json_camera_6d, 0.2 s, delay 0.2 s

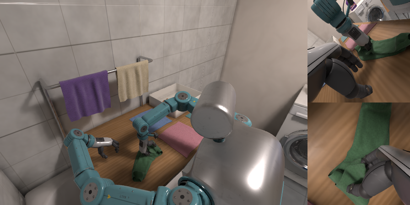R -6 285 940, 56 35 75, -53 85 -1, 29, tips 15 23 125, 21 69 126, 4 67 126. L -233 278 835, 19 79 59, -84 44 -32, 46, tips 15 -16 124, 21 -77 125, 4 -77 125. Base. Camera 762, -1 -86 -51
{"right": {"position": [-0.006, 0.285, 0.940], "rotation": [0.638, 0.390, -0.664, -0.527, 0.850, -0.007], "gripper": 0.029, "thumb": [0.015, 0.023, 0.125], "index": [0.021, 0.069, 0.126], "middle": [0.004, 0.067, 0.126]}, "left": {"position": [-0.233, 0.278, 0.835], "rotation": [0.507, 0.437, -0.743, -0.842, 0.437, -0.317], "gripper": 0.046, "thumb": [0.015, -0.016, 0.124], "index": [0.021, -0.077, 0.125], "middle": [0.004, -0.077, 0.125]}, "base": [0.000, 0.000, 0.000]}

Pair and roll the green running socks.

{"right": {"position": [-0.013, 0.287, 0.935], "rotation": [0.638, 0.389, -0.664, -0.651, 0.733, -0.197], "gripper": 0.047, "thumb": [0.015, 0.017, 0.125], "index": [0.021, 0.076, 0.125], "middle": [0.004, 0.081, 0.125]}, "left": {"position": [-0.233, 0.278, 0.835], "rotation": [0.506, 0.438, -0.743, -0.842, 0.437, -0.317], "gripper": 0.047, "thumb": [0.015, -0.016, 0.125], "index": [0.021, -0.078, 0.125], "middle": [0.004, -0.077, 0.125]}, "base": [0.000, 0.000, 0.000]}
